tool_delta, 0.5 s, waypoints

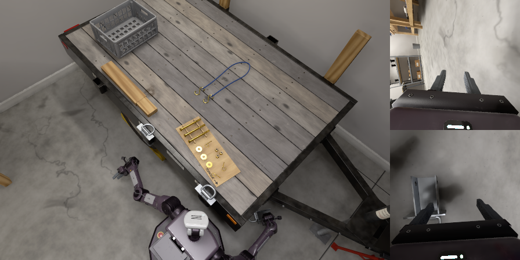R 653 2143 350, 25 97 -6, 21 -12 -97, 105. L -556 2091 697, -72 51 -47, 44 86 27, 44. Base. Camera 2246, 3 88 48, 100 -4 0

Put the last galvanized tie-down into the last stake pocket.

R488421480514499501500 L500500500500500500500 B500500500
